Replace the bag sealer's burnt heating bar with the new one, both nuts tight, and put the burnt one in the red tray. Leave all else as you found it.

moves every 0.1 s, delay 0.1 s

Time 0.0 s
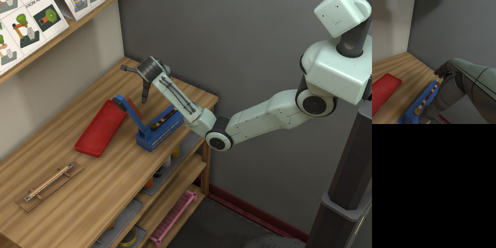C547 R461816592483598511538496593115t519487648i527625649m505626650r484626645e526816530

hold
Rm500498500
Ri497500500m500477498r500488501
Ri495500500m501448482r500451492
Ri493500499m502437455r502430465
Rm502456450r503442438
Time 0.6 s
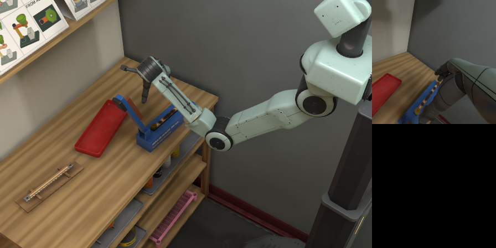C547 R461816592483598511538496593105t519487648i524625649m505597645r484605646e526816530

Rm502482466r503475446
Rr501496472
Rm500498492r500500492
Ri500501500m500499495
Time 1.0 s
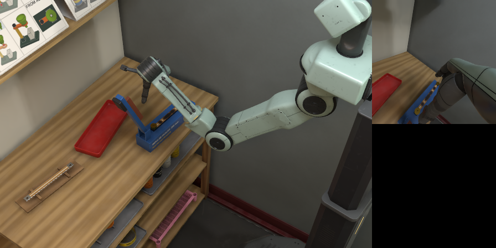C547 R461816592483598511538496593081t520487647i520621650m508553595r486549582e526816530

R502502499501498500500t500503501i500497500
R505504498502495500500t500507501i500493500m500500499
R508506497503491499500t500510501i500491500
R511508497504487499500t500511500i500491500
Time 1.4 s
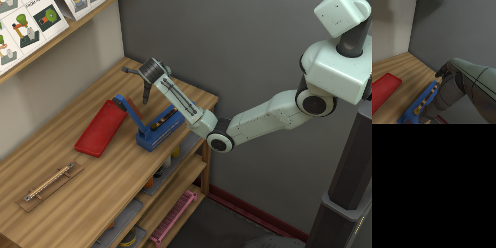C547 R462817592483598512534494594075t520490648i520616650m508552590r487548580e528818529

R513511496505485499500t500510500i500490500
R515512495506483499500t500510500i500490500
R515512495507483499500t500510500i500490500
R515512495506483499500t500511500i500490500
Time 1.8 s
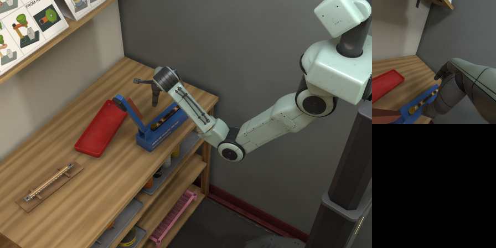C547 R468821590482597515512487598055t520504649i520604650m508552590r487548580e539827525

R515512495506483499500t500511500i500489500
R515512496506483499500t500510500i500489500
R515513495506483499500t500510500i500495500
R515513495506483499500t500499500
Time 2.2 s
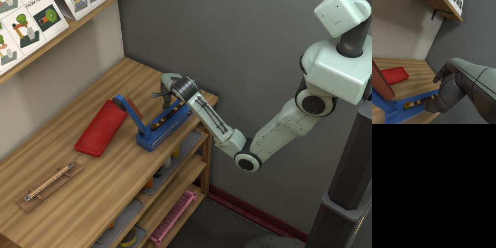C547 R474827588479596520485477596034t520518649i520590650m508552590r487548580e554835520

R516512495506483499500t501513498i502484497m500500498r500501498
R516512495506483499500t499500500i500498500m500501500r500501500
R515512496506483499500t500503500
R514513496505483499500m500500501r500500501
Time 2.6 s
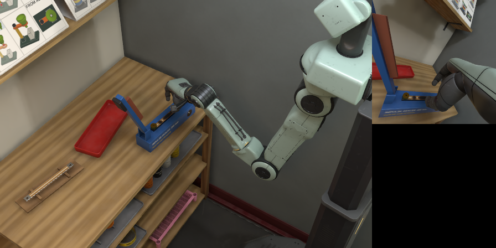C547 R481832586476594523460469586020t520527648i521580649m508552589r487549579e570841515

R512513497505483499500t500501500i499502500
R508513499506483499500
R502514501506483499500
R495514503506483499500
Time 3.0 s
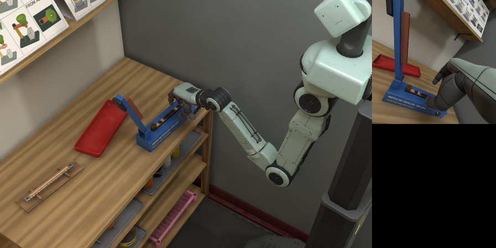C547 R486838584472593524438463570025t520525649i520586650m508552590r487549580e581843510

R486514506506483499500
R478515509505484498500
R476513510504487498500
R478510509504489498500
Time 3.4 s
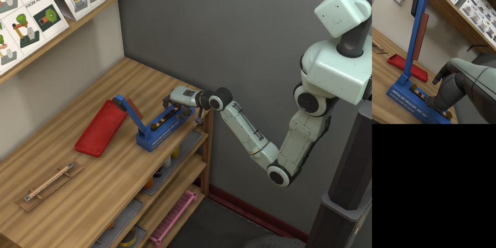C547 R480844587468592524422460548025t520525649i520586650m508552590r487549580e581843511

R482508507504491499500
R487506504502493500500
R492503502501496500500
R497501501
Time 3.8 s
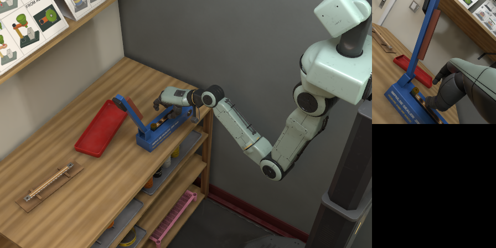C547 R472848590467591524415460534025t520525649i520586650m508552590r487549580e576842516

hold
hold
hold
R501500501
B501500502
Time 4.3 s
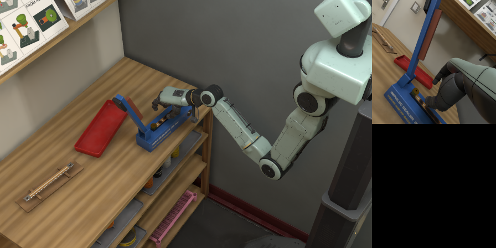C547 R471848590466591524415460533025t520525649i520586650m508552590r487549580e576841517

R502500501 B501500503
R502500501 B501500504
R504500501 B502500506
R505500502500501500500 B503500507
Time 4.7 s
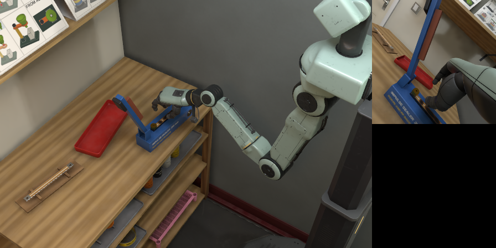C547 R471848590466591524414460532025t520525649i520586650m508552590r487549580e575842517

R505500503 B503500508
R506501504500501500500 B503500508
R508501505500502500500 B504500509
R509500505500502500500 B504500511
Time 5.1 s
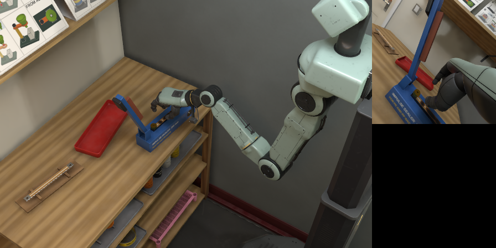C547 R470848589466591524414460531025t520525649i520586650m508552590r487549580e575842516

R510500506500502500500 B504500512
R511500507500502500500 B505500513
R511499508500502500500 B505500513
R512500509500503499500 B505500514
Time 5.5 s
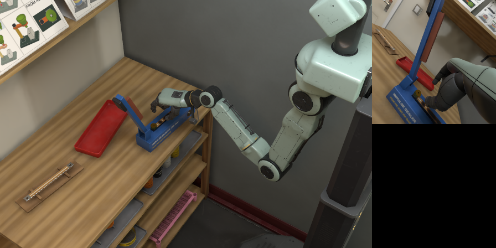C547 R470848588466591524414459531025t520525649i520586650m508552590r487549580e574842516

R514500509500503499500 B506500515
R514500509500503500500 B506500517
R515500510500503500500 B506500517
R516500511500503500500 B507500518
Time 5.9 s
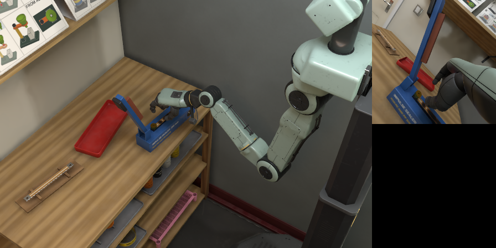C547 R469848588466591523414460531025t520525649i520586650m508552590r487549580e573842515

R517500512500504500500 B508500519
R517501513500504500500 B508500520
R518501513501504499500 B507500520
R519500513501504499500 B507500520
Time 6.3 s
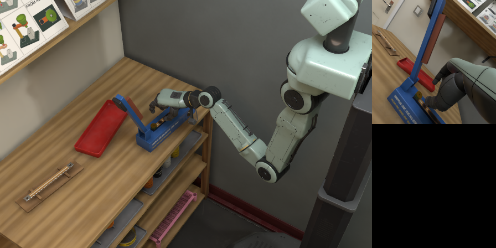C547 R468848587465591523414459530025t520525649i520586650m508552590r487549580e572843514

R521499514500504500500 B508500521
R520500515500504500500 B509500522
R520501515500504500500 B509500523
R520500515500505499500 B509500523
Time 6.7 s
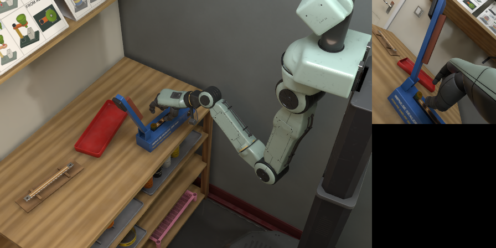C547 R468848587465591523414459530025t520525649i520586650m508552590r487549580e571843513

R521499516500505499500 B509500523
R522500516500505500500 B509500524
R523500516500505500500 B509500524
R523500517500505500500 B509500524
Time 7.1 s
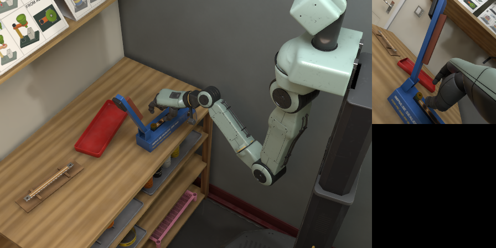C547 R468848587465591523414460530025t520525649i520586650m508552590r487549580e568843512

R523500517500505499500 B509500524
R523501517501505499500 B509500525
R523500518501505500500 B509500525
R523500518500505500500 B509500525
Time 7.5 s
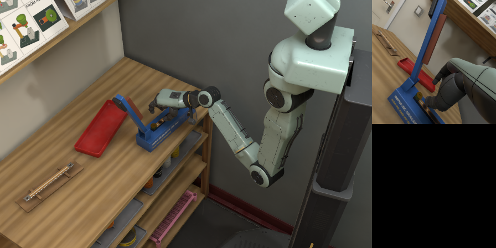C547 R468848587466591523413460530025t520525649i520586650m508552590r487549580e566844510

R523500517500505499500 B509500524
R524500518500505499500 B510500524
R524500518500505500500 B510500525
R523500517500505500500 B509500525
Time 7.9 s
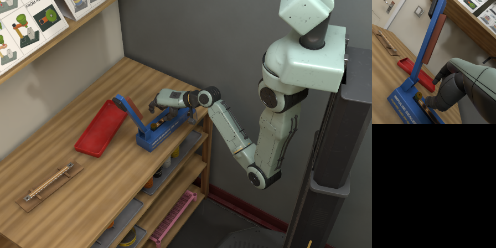C547 R468848587466591523413460530025t520525649i520586650m508552590r487549580e563844508

R523500517500505499500 B509500524
R523500517501505499500 B509500524
R523500518501506500500 B509500524
R522500517500506500500 B509500523
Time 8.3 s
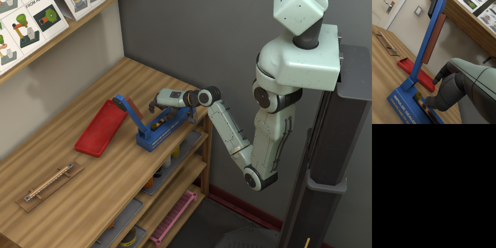C547 R468848587465591523413460529025t520525649i520586650m508552590r487549580e560844506

R522500517500505499500 B509500522
R522500517500504499500 B509500522
R521500516500505500500 B508500522
R521501516500505500500 B508500522
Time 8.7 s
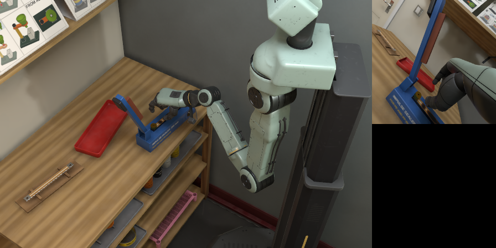C547 R468848588465591523414460530025t520525649i520586650m508552590r487549580e557844504

R521500515500504499500 B508500521
R520500515500504499500 B508500520
R519500515501505500500 B507500519
R518500515501505500500 B507500518
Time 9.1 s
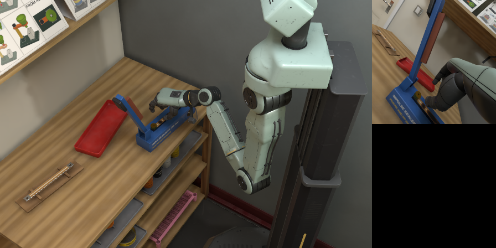C547 R468848588465591523414460530025t520525649i520586650m508552590r487549580e553844502

R518500514500504499500 B507500517
R517500513500504499500 B506500517
R516500512500504500500 B506500516
R516500512500503500500 B506500515
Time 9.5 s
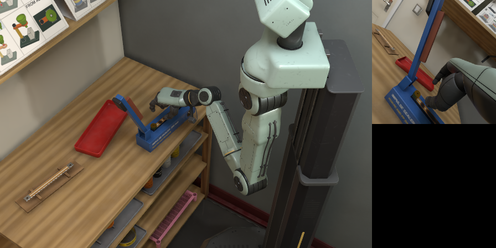C547 R468848589466591524414460531025t520525649i520586650m508552590r487549580e550844501

R515500511500503499500 B505500514
R513500511500503499500 B505500513
R513500510500503500500 B505500512
R512500509500503500500 B504500511
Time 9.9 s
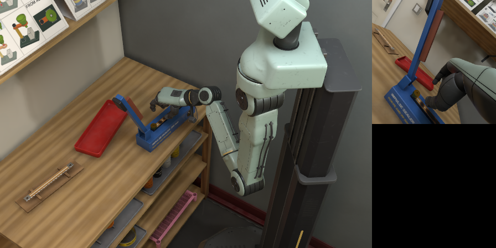C547 R469848590466591524414460531025t520525649i520586650m508552590r487549580e548844500

R511500508500503500500 B504500510
R510499508500503500500 B504500509
R509500507 B503500508
R508500507501502499500 B502500507
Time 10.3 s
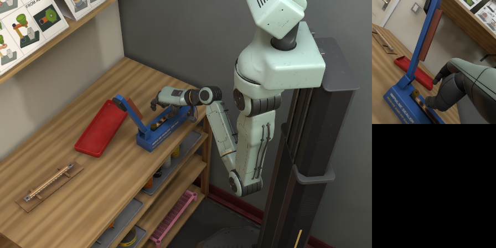C547 R469848591466591524414459532025t520525649i520586650m508552590r487549580e546844499

R507500506 B502500506
R506500504500502500500 B502500504
R505500504 B502500503
R504500504500501500500 B501500502
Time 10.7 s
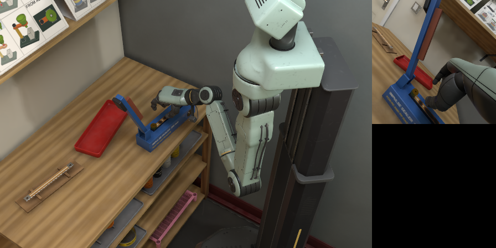C547 R470848591466591525414460533025t520525649i520586650m508552590r487549580e545844499

R503500503
hold
R502500501
R501500501500501500500
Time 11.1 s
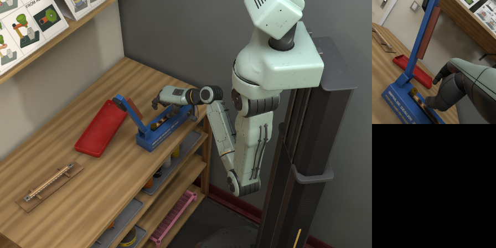C547 R471848592466591525415460533025t520525649i520586650m508552590r487549580e545844499

hold
hold
R497502499497503498500
R493505499495507495500
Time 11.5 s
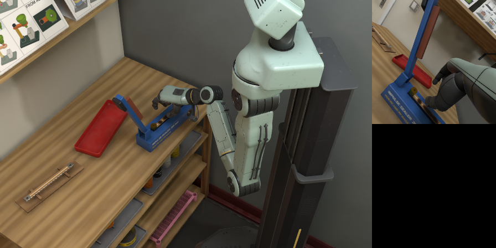C547 R471848592467591525415460534025t520525649i520586650m508552590r487549580e545844499

R490508498493510493500
R488509497491511493500
R488508498491511492500
R489508498492511492500
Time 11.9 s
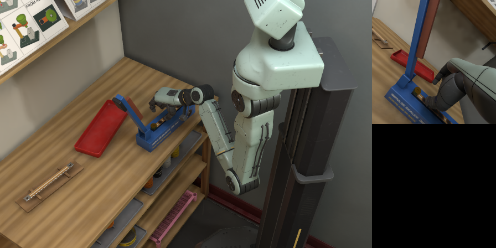C547 R468852591478596518418472549025t520525649i520586650m508552590r487549580e543844502

R489509498492511492500
R488509498492511492500
R489508498492511493500
R491508499493510494500
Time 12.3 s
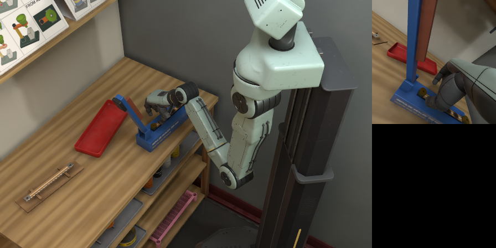C547 R463856590492599508425489566025t520525649i520586650m508552590r487549580e538843509

R494512499495506496500
R497518499497503498500
R499517500499501499500
R499513499
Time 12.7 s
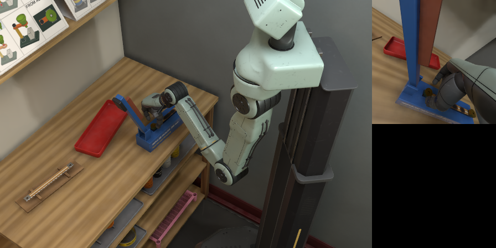C547 R461862590499600500432500574025t520525649i520586650m508552590r487549580e535843512

hold
R500502500
hold
hold
hold
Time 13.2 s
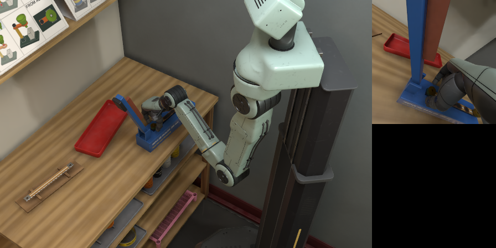C547 R460865590500600500432500574025t520525649i520586650m508552590r487549580e536843511

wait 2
R501501499t500503500i500497500
R502502498i500498500
Rt500508499i501492499m500500498r500500498
Rt500502500i500498500m500501500r500499500
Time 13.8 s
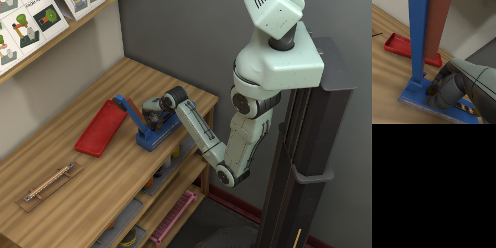C547 R461866589500600500432500574021t520528649i520584650m508552589r487549580e536843510

Rt500503500i500496500m500500501
Rt500502501i500497501r500500501
hold
Rt499504500i500495500
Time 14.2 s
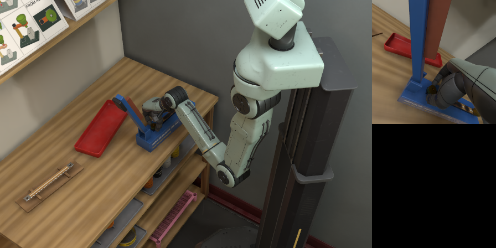C547 R461866589500600500432500574014t520532649i520579650m508552590r487548580e536843510

Rt499502499i500497499
Rt500508498i501492498m500500498r500500498
Rt501515496i502486496m500499496r500500496
Rt502518495i503483495
